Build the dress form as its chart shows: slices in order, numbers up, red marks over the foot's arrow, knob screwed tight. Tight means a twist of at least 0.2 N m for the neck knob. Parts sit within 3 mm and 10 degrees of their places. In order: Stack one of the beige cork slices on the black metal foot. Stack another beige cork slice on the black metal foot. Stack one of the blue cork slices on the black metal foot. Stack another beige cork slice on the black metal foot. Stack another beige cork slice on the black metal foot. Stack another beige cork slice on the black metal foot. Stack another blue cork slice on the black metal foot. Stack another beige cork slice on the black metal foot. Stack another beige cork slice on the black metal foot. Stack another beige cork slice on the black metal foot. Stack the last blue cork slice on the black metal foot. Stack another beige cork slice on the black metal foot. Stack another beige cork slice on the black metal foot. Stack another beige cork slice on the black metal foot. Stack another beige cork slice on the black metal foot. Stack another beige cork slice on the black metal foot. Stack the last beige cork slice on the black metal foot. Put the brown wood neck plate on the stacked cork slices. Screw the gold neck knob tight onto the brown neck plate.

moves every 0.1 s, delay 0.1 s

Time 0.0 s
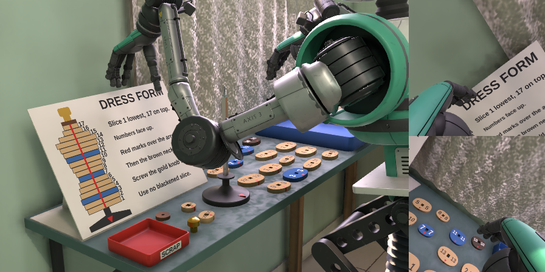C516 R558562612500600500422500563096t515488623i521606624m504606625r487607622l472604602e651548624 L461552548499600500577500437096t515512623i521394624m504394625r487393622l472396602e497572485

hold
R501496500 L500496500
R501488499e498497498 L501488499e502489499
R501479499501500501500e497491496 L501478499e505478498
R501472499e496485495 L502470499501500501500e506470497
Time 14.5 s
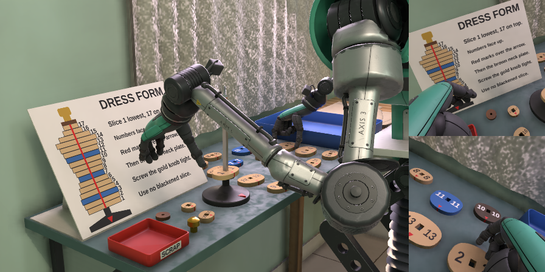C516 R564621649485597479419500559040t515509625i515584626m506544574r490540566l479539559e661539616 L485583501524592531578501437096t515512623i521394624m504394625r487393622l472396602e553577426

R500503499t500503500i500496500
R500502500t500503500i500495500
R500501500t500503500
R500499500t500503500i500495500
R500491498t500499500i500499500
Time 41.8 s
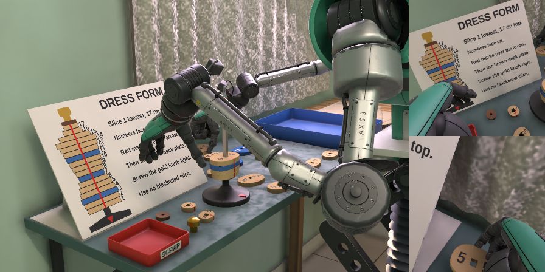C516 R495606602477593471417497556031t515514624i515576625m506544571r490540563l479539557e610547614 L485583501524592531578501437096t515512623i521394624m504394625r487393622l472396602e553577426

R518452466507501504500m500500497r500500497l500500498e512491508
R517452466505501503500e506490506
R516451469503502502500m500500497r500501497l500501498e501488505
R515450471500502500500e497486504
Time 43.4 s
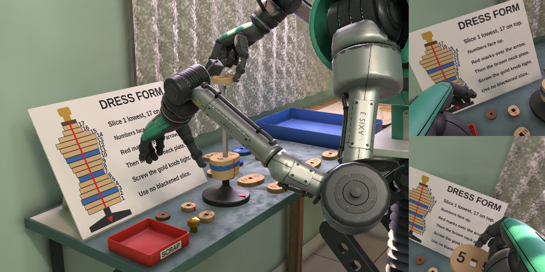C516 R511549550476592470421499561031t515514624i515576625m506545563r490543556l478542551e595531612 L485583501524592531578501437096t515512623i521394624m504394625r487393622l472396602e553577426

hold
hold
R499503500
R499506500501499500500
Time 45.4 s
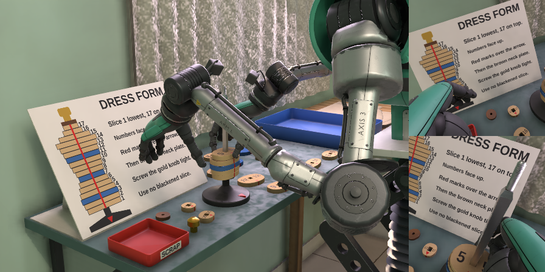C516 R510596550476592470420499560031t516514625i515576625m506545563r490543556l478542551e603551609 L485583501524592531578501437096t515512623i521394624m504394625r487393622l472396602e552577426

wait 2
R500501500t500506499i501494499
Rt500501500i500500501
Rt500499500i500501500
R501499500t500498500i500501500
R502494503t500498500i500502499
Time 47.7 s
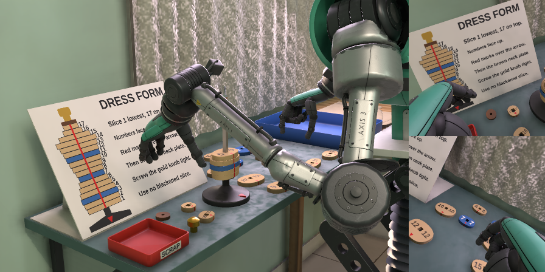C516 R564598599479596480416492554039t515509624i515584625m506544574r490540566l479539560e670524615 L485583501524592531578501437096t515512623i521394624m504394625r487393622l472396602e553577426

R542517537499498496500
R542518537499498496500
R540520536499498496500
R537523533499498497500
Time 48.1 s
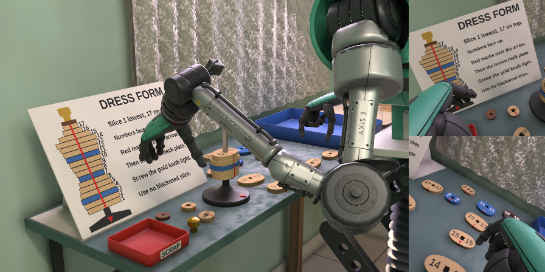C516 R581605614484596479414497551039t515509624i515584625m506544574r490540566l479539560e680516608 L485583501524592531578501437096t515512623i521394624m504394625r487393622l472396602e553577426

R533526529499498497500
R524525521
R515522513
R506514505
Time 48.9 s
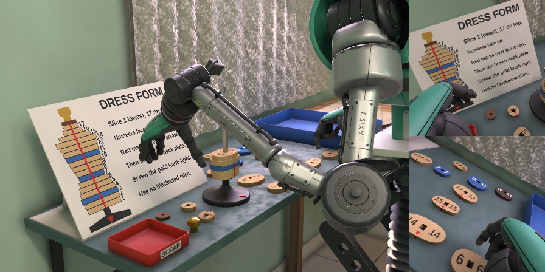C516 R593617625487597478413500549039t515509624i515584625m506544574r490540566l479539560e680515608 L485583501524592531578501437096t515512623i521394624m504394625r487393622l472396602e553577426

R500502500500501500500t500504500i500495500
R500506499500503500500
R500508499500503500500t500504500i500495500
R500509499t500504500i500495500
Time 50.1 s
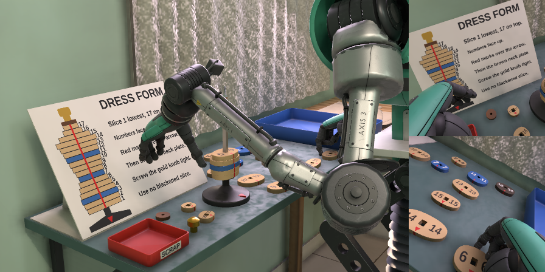C516 R593622625486597478415500552026t515518624i515573626m506544572r490541565l479539558e679517609 L485583501524592531578501437096t515512623i521394624m504394625r487393622l472396602e553577426

R493474495t501512498i501487497m500500497r500500497l501501497
R487464488t500508499i501491498m500500497r500500497
R479457482499500500500t500507499i501492499m500500497r500500497l500500498
R472455477498500499500t500506499i501494499m500500497r500500497l500500498
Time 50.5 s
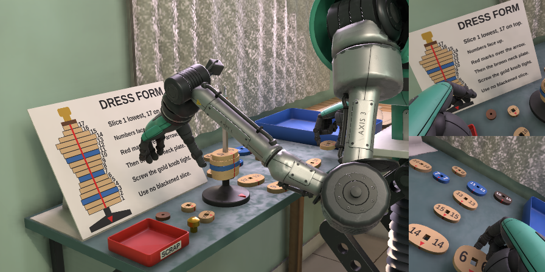C516 R590611622486597478415500552026t515517624i515573625m506544569r490540561l479540555e681514607 L485583501524592531578501437096t515512623i521394624m504394625r487393622l472396602e552577426

R469457473497501498500t500508499i501492499m500500497r500501498
R466459471497502498500t501509499i501491499r500501498l500501498
R465460470497502499500t501510499i501490498m500501498r500501498
R465461470497502499500t501512499i501489498m500501498l500501498
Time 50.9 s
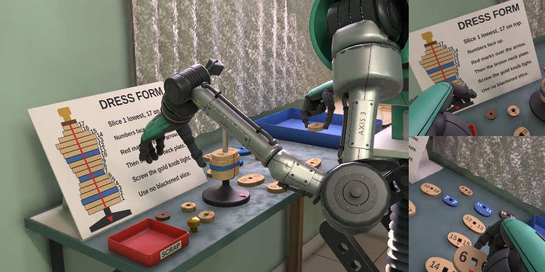C516 R577594611488596475416504554026t515517624i515573626m506544566r490541559l479541553e682512607 L485583501524592531578501437096t515512623i521394624m504394625r487393622l472396602e552577426

R464462469497502499500t501513498i501487497m500501498r500501498
R463463468497502499500
R463464468r499501499
R463465468500502500500m500500499r499501499e456520522
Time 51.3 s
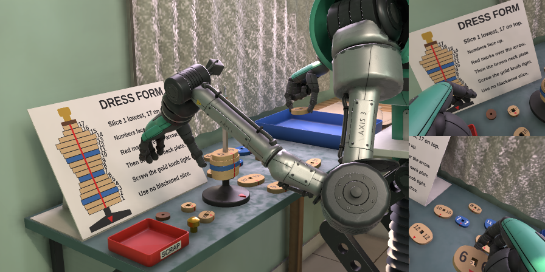C516 R563579598489595472417507556026t515517624i515572625m506545563r490542557l478542551e674519613 L485583501524592531578501437096t515512623i521394624m504394625r487393622l472396602e553577426

R463466467501502500500e447518522
R462466466502502500500e438516520
R462467466502502501500e433513515
R461467466503502502500e429508510
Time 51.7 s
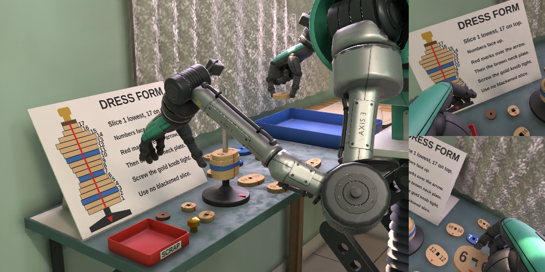C516 R548566585488596473419506558026t515517624i515572625m506545563r490543556l478542551e654526621 L485583501524592531578501437096t515512623i521394624m504394625r487393622l472396602e552578426

R462470465503502502500e426503503
R461471463504502501500e424499497
R460474462503502501500e426494490
R459478460503501501500t500511498i501490498e429492483
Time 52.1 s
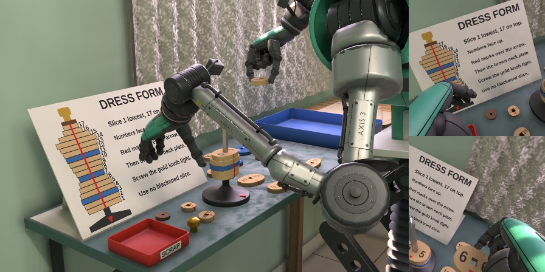C516 R533553571485596478421502561026t515517624i515572625m506545563r490543556l478542551e625528623 L485583501524592531578501437096t515512623i521394624m504394625r487393622l472396602e552578426

R460485460t500512498i502489498e436492478
R461492460501500501500t500508499i501492499e444493475
R466499465t500507499i501493499m500500501r500500501
R474502472t500508499i500492499l500500501
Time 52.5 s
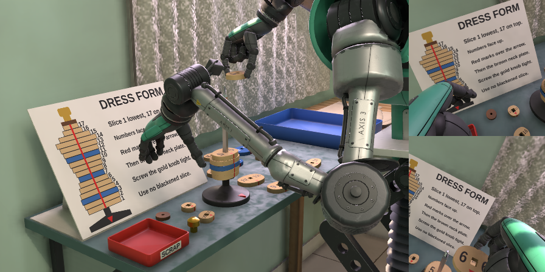C516 R516548556485597480421500561026t515517624i515573626m506545563r490543556l478542551e599525615 L485583501524592531578501437096t515512623i521394624m504394625r487393622l472396602e553577426

R484502482t500510499i501490498
R493502492t500511499i501489498r500501499
Rt500507499i501493499r500500499l501500500
Rt501506499i501494499m500500501r500500501
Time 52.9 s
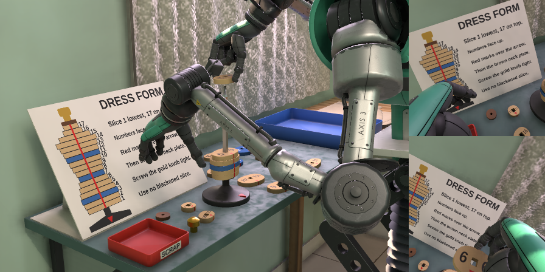C516 R510549549484597480421500561026t514517625i515573625m506545563r490543556l478542552e589524609 L485583501524592531578501437096t515512623i521394624m504394625r487393622l472396602e553577426

Rm500499502r500499502l501499501
Rm500499502
R500502500500501500500m500500502l500499501
R499505500
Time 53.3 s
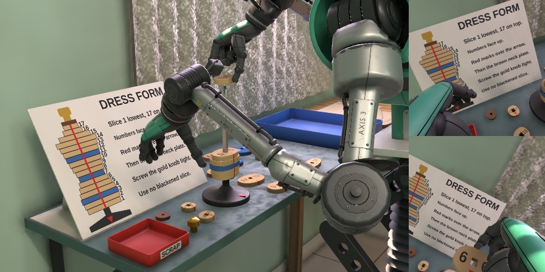C516 R511549550484597480421500561026t515517624i515573625m506544565r490542558l479541553e589525609 L485583501524592531578501437096t515512623i521394624m504394625r487393622l472396602e553577426

R500509500500501500500
R500513500
R500516500
R500519500
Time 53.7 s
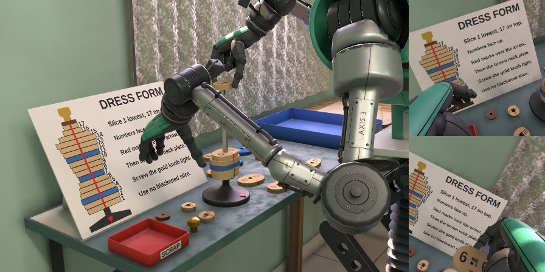C516 R510553550484597480422500562027t515517624i515573625m506544566r490542558l478540553e589526609 L485583501524592531578501437096t515512623i521394624m504394625r487393622l472396602e553577426

R501520500
R501522500e503507501
R500531500
R500542500r500500501l501500501
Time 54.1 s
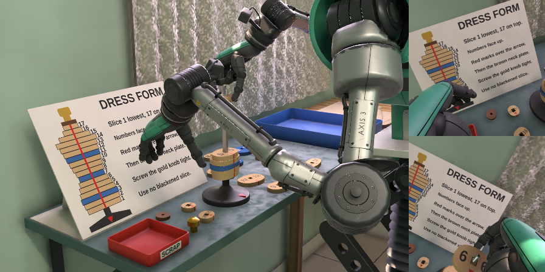C516 R510564550484597480422500562026t515517624i515573626m506544566r490542558l478540553e591531609 L485583501524592531578501437096t515512623i521394624m504394625r487393622l472396602e553577426

R501549500t500508499i501492498l501500500
R501550500t500509499i501491498m500500499r500500499l500501499e507520498
R501549500t500510499i501490498m500500498r500501498e506519497
R500546500t500511498i501488498m500500497r500501498l500501498e505518496
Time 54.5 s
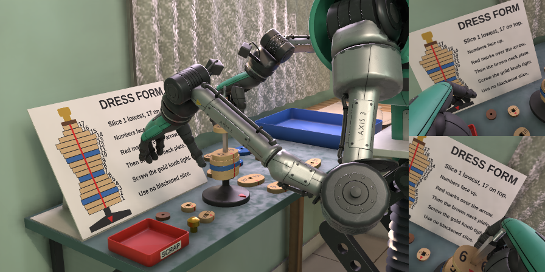C516 R510581550484597480422500562026t515517624i516573625m506545566r490542558l478541553e593538609 L485583501524592531578501437096t515512623i521394624m504394625r487393622l472396602e552577426

R500532500t500512498i501487498r500501498
R500516500
hold
Rt501508499i501491498
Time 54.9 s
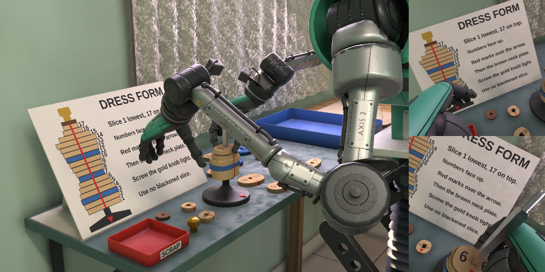C516 R510592550484597480422500562026t514518624i515573625m506545563r490543556l478542551e594543607 L485583501524592531578501437096t515512623i521394624m504394625r487393622l472396602e552577426

Rt501505500i501494499m500500501
Ri500494499m500500502r500499502l501499501
Rl501499502
R501500500t500503500i500497500r500500501l500500501
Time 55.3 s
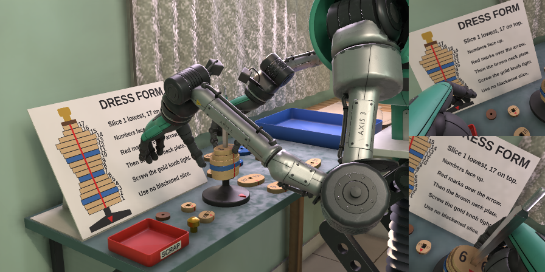C516 R510592550484597480422500563027t515517625i515573625m506544565r490542557l479541552e594543607 L485583501524592531578501437096t515512623i521394624m504394625r487393622l472396602e553577426

R501501500t499500500i501500500m500500499r500501499l500501499
Rt500499500i501501500
R500500500t500498500i500501500l500500499
R501496502t500498500i500502500m500500499r500500499
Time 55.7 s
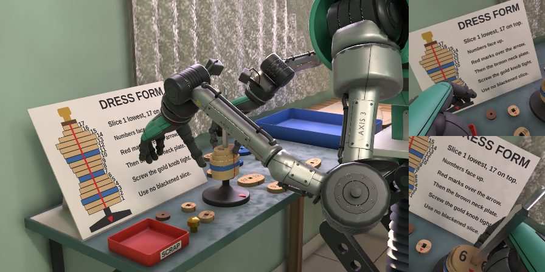C516 R510593550484597480422500563028t515516625i516575626m506544564r490543557l478542551e594543607 L485583501524592531578501437096t515512623i521394624m504394625r487393622l472396602e553577426

R504490505t500497500i500503500
R509486513t500497500i500505500m500499504r500498502l500500501
R514484524m500499507r500497504l501498505
R516489538497500499500m500499507r500498506e534487523
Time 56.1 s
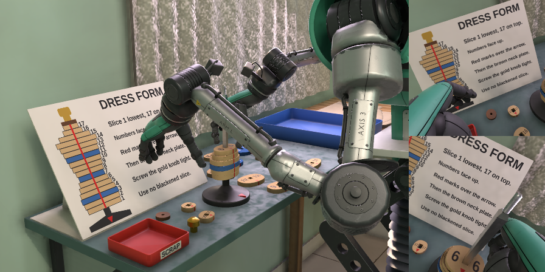C516 R512589553484597480422500563033t515513625i516579626m506544566r490542558l478541552e596542609 L484583501524592531578501437096t515512623i521394624m504394625r487393622l472396602e553577426

R515498550493500498500m500500506r500499505l500499503e544488525
R511508557491500497500l500500502e547491521
R508516559490500497500r500500502l500500502e544496515
R505520558491500499500m500500501r500500502e538497510
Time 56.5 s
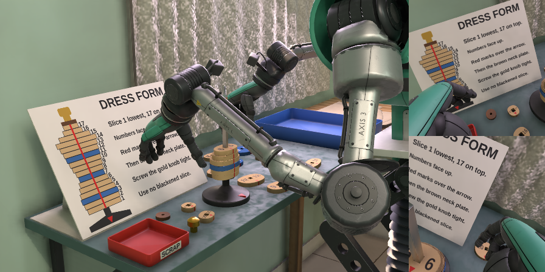C516 R518590575487594470422509562034t515512625i516580626m506543573r490540564l478539557e616537620 L485583501524592531578501437096t515512623i521394624m504394625r487393622l472396602e553577426

R504525556494500501500m500500501l500500502
R503529553497500503500r500500502
R503531550500500506500
R504535546503501507500l501500501
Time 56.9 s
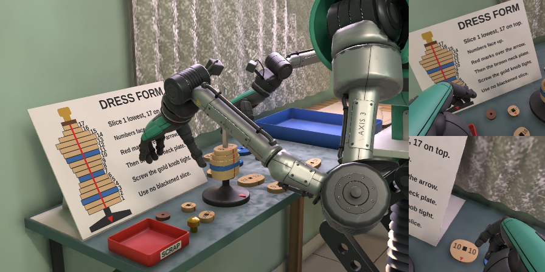C516 R519599594485592464422511561034t515512625i516580626m506543574r490540566l478539559e626538621 L485583501524592531578501437096t515512623i521394624m504394625r487393622l472396602e552578426

R504538540504500507500
R503537530504500506500
R502532518e501510496
R500522508e498507497
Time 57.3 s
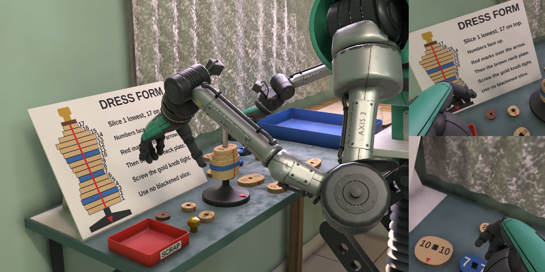C516 R520613609477592469421501562034t515512625i516580626m506543574r490540566l479539560e631542620 L485583501524592531578501437096t515512623i521394624m504394625r487393622l472396602e552578426

R499510502e498503498
R500503500e500502499
hold
hold
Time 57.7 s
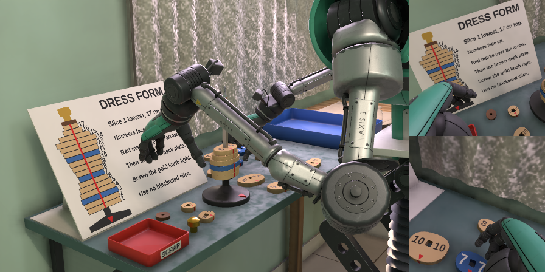C516 R520617611476592469421500562034t515512625i516580626m506543574r490540566l479539560e630544619 L485583501524592531578501437096t515512623i521394624m504394625r487393622l472396602e553577426

R499504501t500503500i499497500
R498508502t500505500i499495500
R498510501i500495500
R500509501t500505500i500494500
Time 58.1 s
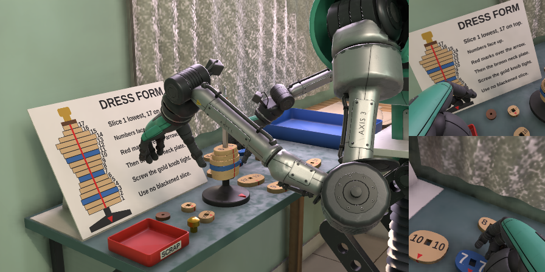C516 R520619611476592469421500562029t515516625i515577626m506543574r490540566l479539560e630545619 L485583501524592531578501437096t515512623i521394624m504394625r487393622l472396602e553577426

R500507500t500505500i500494500
R500505500i500494500
Rt500505500i500494500
R500503499t500503499i500496499
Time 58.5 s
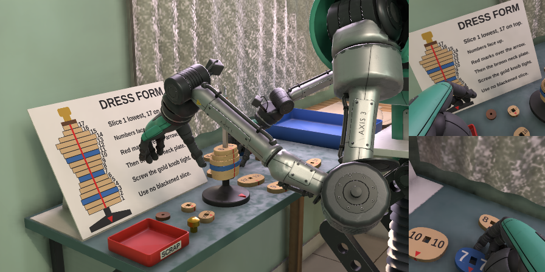C516 R520622611476592469421500562022t515520625i515571626m506543574r490540566l479539560e629546618 L485583501524592531578501437096t515512623i521394624m504394625r487393622l472396602e553577426

R501502499500499500500t501507498i501492498m500500498r500501498l500500499
R501500499t501511498i502488497m500500497r500500497l500500497
R501492499500500500500t501512498m500500497
R500480497t500510498i501490498m500500497r500500497l501500497
R500466491501500501500t500506499i500494499m500500497r500500497e506487506
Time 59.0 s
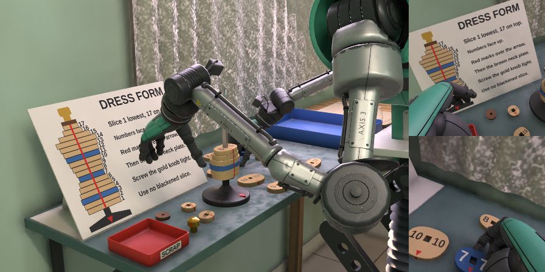C516 R520621611476592469421500561021t515521624i515570625m506543571r491540564l479539557e629546618 L485583501524592531578501437096t515512623i521394624m504394625r487393622l472396602e553577426

R499457482502500501500t500505499i500495499m500500497l500500498e506485506
R499453473505500502500t501506499i501493499m500500497r500500497l500500498e505488505
R499452466507500503500t501508499i501492499m500500497
R499453462508500504500t501509499i501491498m500500497l500501498
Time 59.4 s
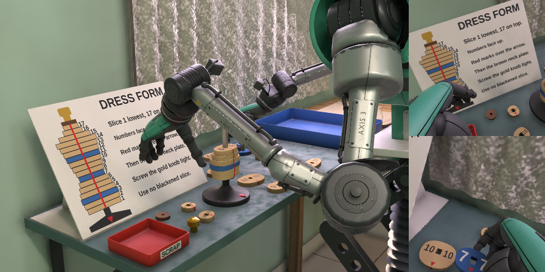C516 R520604603474593474421495562022t515520624i515570625m507543567r491540560l479540554e632540621 L485583501524592531578501437096t515512623i521394624m504394625r487393622l472396602e552578426

R499452462507500504500t500510499i501490498r499501498
R498452463506499503500t500511498i501489497m500501498l500501498
R498451465t501512498m500501498e483489502
R498450467500500499500r500501499l500501499e479485503
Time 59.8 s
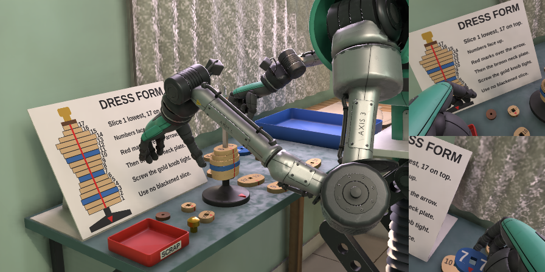C516 R519587590469593482422486561021t515520624i515569625m507544565r490541558l479541552e630539621 L485583501524592531578501437096t515512623i521394624m504394625r487393622l472396602e552578426

R498448469497500498500m500501499r500501499l500501499e477483502
R497448470494500497500e476483501
R496449470492500496500e473482499
R494452467491500495500i502489498r500501499e467482496
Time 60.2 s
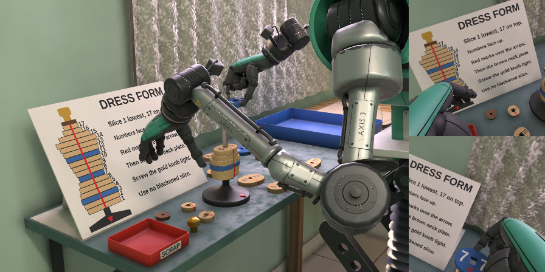C516 R518567577471593479422489561022t515520624i515569625m507545563r490542557l478542551e622533622 L485583501524592531578501437096t515512623i521394624m504394625r487393622l472396602e552577426

R491457463492499496500e462484492
R488469457495499497500e457488487
R486483454e456492483
R487495460t500510498i501491498r500501500
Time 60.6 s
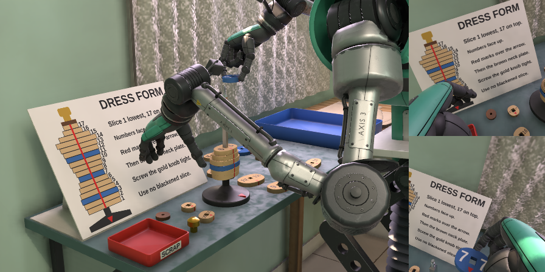C516 R515550562476592470421499561022t515520624i515569625m507545563r490542556l478542551e607527619 L485583501524592531578501437096t515512623i521394624m504394625r487393622l472396602e552578426

R490501470t500512498i501489498
R494502484t500510498i501490498
Rt500506499i501494499
Rt501505499i501495499m500499502r500499501l500499501
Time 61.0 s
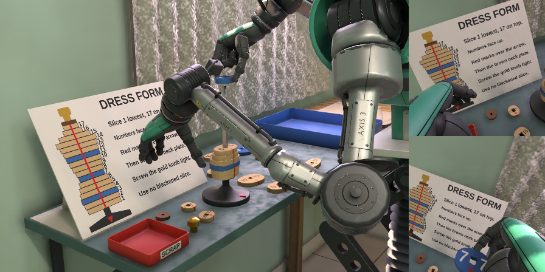C516 R511549550476592469421500561022t515521624i515570626m507545563r490543556l478542551e595526613 L484583501524592531578501437096t515512623i521394624m504394625r487393622l472396602e553577426

Rm500499503r500499502l501499502
hold
R500501500500501500500t500506499m500500502r500500502
R500503501500502500500
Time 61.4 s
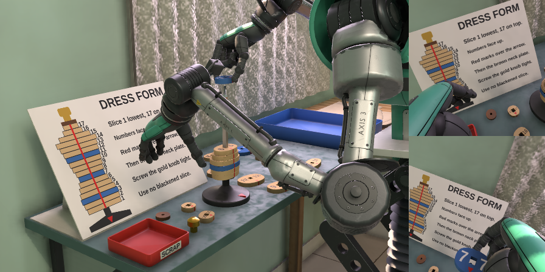C516 R511549550476592469421500561022t515520624i515570626m507544565r490542558l479541553e595526613 L485583501524592531578501437096t515512623i521394624m504394625r487393622l472396602e553577426

R501506501500502500500
R501510501
R501515500
R500518500
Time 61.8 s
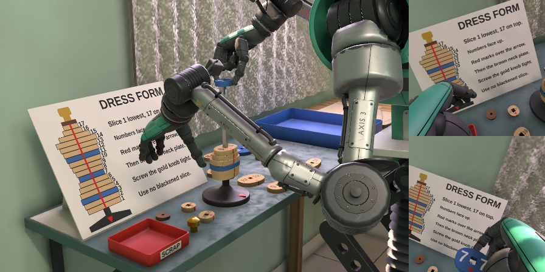C516 R511552550476592470422500563022t515520624i515570626m507544566r490542559l479541553e596528613 L485583501524592531578501437096t515512623i521394624m504394625r487393622l472396602e553577426

R500519499
R500519499
R501525500e504509500
R501535500i500493499l500500501e506512500
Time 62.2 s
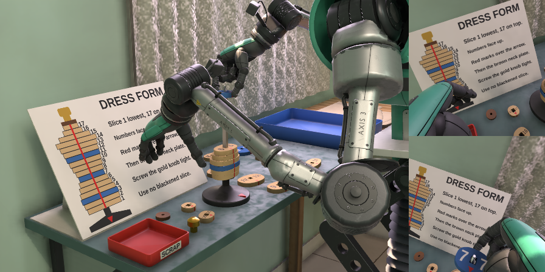C516 R511559550476592470422500563022t515520624i515571626m507544566r490542559l479541553e596531613 L485583501524592531578501437096t515512623i521394624m504394625r487393622l472396602e553577426

R501542500e506517499
R501545500t501507499i501492498e507520498
R501546500t501508499i501491498m500500499r500500499l500500499e507520497
R501545500t501509499i502490498m500500498r499500498l500501498e506519496
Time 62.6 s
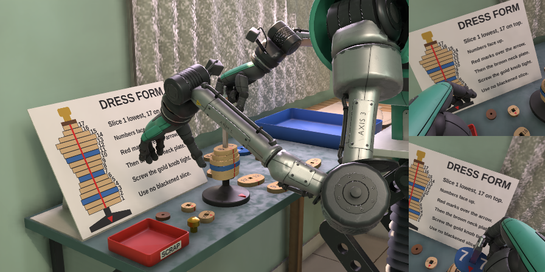C516 R511574550476592470422500563022t515521624i515570626m507544566r490542559l479541554e599537612 L485583501524592531578501437096t515512623i521394624m504394625r487393622l472396602e553578426

R501537500t500510499i501489498m500500497r499501497
R501522500t500511498i501487497l500501498
R500508500m500501498
hold
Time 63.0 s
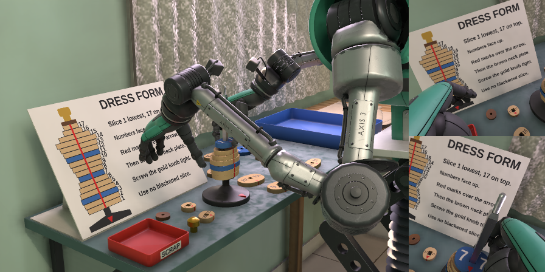C516 R511589550476592470422500563021t515521624i515571626m507544564r490543557l478542552e601544611 L485583501524592531578501437096t515512623i521394624m504394625r487393622l472396602e552578426

Rt500507499i501491498
Rt500504499i501494499m500499501l501499501
Rm500499502r500499502l501499502
Rt500503499i501495499r500499501
R501501500t500502500i500498500m500501500r500500499l500501500
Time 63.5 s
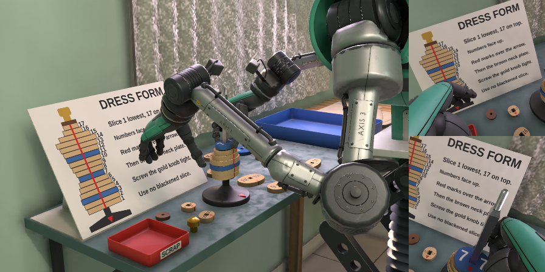C516 R511589550476592470422500563022t515520624i515571625m507544564r490542557l478541552e601544611 L485583501524592531578501437096t515512623i521394624m504394625r487393622l472396602e552577426

Rt500500501i500501500m500501498l500501499
Rt500499500r500501499
R501498501t500498500i500502500m500500499l500500499
R502493503t500497500i500502500
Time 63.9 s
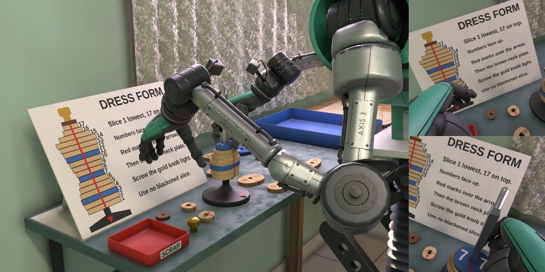C516 R511590550476592470422500563025t515519624i515573626m507545563r490543557l478542551e601544611 L485583501524592531578501437096t515512623i521394624m504394625r487393622l472396602e552578426

R505488508t500495500i500506500m500499502r500499501l500499501
R509484518t500494500i500508500m500499505r500498503l501498503
R512483529i500506500m500500506r500499503l501497504
R509487543498501498500m500500506r500499507l501499505e531483519
